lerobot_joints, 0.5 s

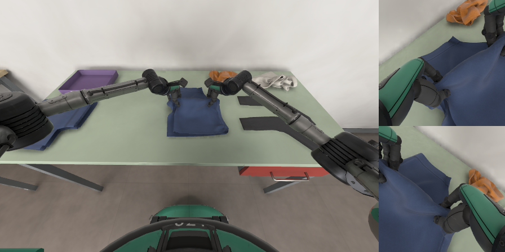R joints 57 34 -54 88 45 -59 37, 614 -100 864, 0 21 -98, 98 17 3, 3, tips 17 31 124, 21 49 125, 7 51 124, -12 44 120, -27 78 110. L joints 81 34 -89 84 55 -47 55, 616 54 862, -1 -20 -98, -98 18 -2, 4, tips 17 -32 124, 22 -51 126, 7 -51 124, -12 -46 121, -27 -49 109. Torso joints 253. Base. Head 0 46. Camera 129 0 1298, 61 0 -79, 0 -100 0
{"right_j1.pos": 56.5, "right_j2.pos": 34.5, "right_j3.pos": -54.1, "right_j4.pos": 87.6, "right_j5.pos": 45.2, "right_j6.pos": -58.7, "right_j7.pos": 37.1, "right_grip.pos": 4, "right_thumb_x.pos": 16.8, "right_thumb_y.pos": 31.4, "right_thumb_z.pos": 123.9, "right_index_x.pos": 21.3, "right_index_y.pos": 49.0, "right_index_z.pos": 125.2, "right_middle_x.pos": 6.7, "right_middle_y.pos": 50.6, "right_middle_z.pos": 123.5, "right_ring_x.pos": -12.1, "right_ring_y.pos": 44.1, "right_ring_z.pos": 120.3, "right_little_x.pos": -27.1, "right_little_y.pos": 78.4, "right_little_z.pos": 109.6, "left_j1.pos": 81.3, "left_j2.pos": 33.9, "left_j3.pos": -89.2, "left_j4.pos": 84.3, "left_j5.pos": 54.9, "left_j6.pos": -46.8, "left_j7.pos": 55.3, "left_grip.pos": 4, "left_thumb_x.pos": 16.9, "left_thumb_y.pos": -32.2, "left_thumb_z.pos": 123.9, "left_index_x.pos": 22.0, "left_index_y.pos": -51.2, "left_index_z.pos": 126.0, "left_middle_x.pos": 6.9, "left_middle_y.pos": -50.7, "left_middle_z.pos": 124.2, "left_ring_x.pos": -11.7, "left_ring_y.pos": -46.5, "left_ring_z.pos": 121.2, "left_little_x.pos": -27.3, "left_little_y.pos": -48.7, "left_little_z.pos": 109.4, "t1.pos": 253.3, "forward.pos": 0.0, "left.pos": 0.0, "turn_left.pos": 0.0, "pan.pos": -0.1, "tilt.pos": 45.8}

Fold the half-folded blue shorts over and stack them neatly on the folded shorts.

{"right_j1.pos": 57.7, "right_j2.pos": 34.8, "right_j3.pos": -53.4, "right_j4.pos": 88.9, "right_j5.pos": 46.1, "right_j6.pos": -61.0, "right_j7.pos": 37.3, "right_grip.pos": 0, "right_thumb_x.pos": 20.4, "right_thumb_y.pos": 73.4, "right_thumb_z.pos": 101.9, "right_index_x.pos": 17.9, "right_index_y.pos": 23.9, "right_index_z.pos": 111.1, "right_middle_x.pos": 5.3, "right_middle_y.pos": 41.4, "right_middle_z.pos": 118.6, "right_ring_x.pos": -11.6, "right_ring_y.pos": 42.2, "right_ring_z.pos": 119.1, "right_little_x.pos": -27.0, "right_little_y.pos": 78.2, "right_little_z.pos": 109.6, "left_j1.pos": 83.0, "left_j2.pos": 34.5, "left_j3.pos": -89.0, "left_j4.pos": 85.6, "left_j5.pos": 56.4, "left_j6.pos": -48.3, "left_j7.pos": 55.0, "left_grip.pos": 0, "left_thumb_x.pos": 21.3, "left_thumb_y.pos": -75.4, "left_thumb_z.pos": 100.7, "left_index_x.pos": 17.8, "left_index_y.pos": -23.7, "left_index_z.pos": 111.4, "left_middle_x.pos": 5.1, "left_middle_y.pos": -40.9, "left_middle_z.pos": 119.1, "left_ring_x.pos": -11.2, "left_ring_y.pos": -42.8, "left_ring_z.pos": 118.5, "left_little_x.pos": -27.6, "left_little_y.pos": -48.7, "left_little_z.pos": 109.3, "t1.pos": 253.1, "forward.pos": 0.0, "left.pos": 0.1, "turn_left.pos": 0.0, "pan.pos": 0.0, "tilt.pos": 45.8}
